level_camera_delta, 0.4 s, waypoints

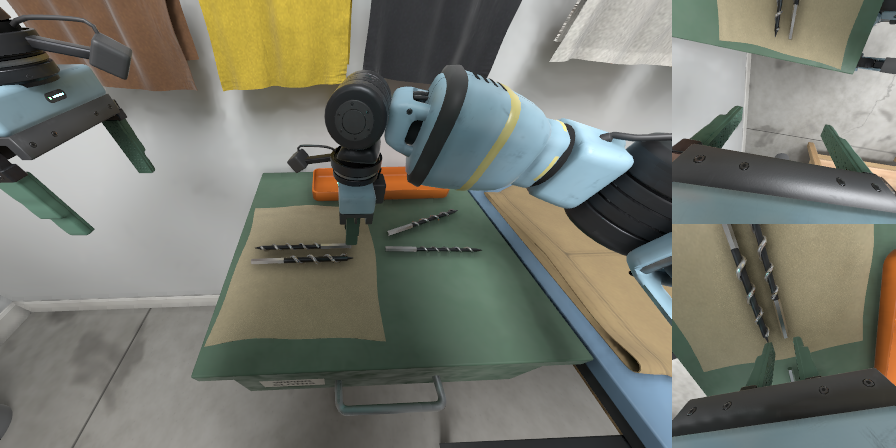R 27 299 281, 0 100 1, -2 -1 100, 27. L -278 168 228, 1 100 2, 0 2 -100, 110. Base. Head 0 45. Camera 1154, 0 71 71, 100 0 0

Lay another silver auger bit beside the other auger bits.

R589498499500503499506 L500500500 E500499
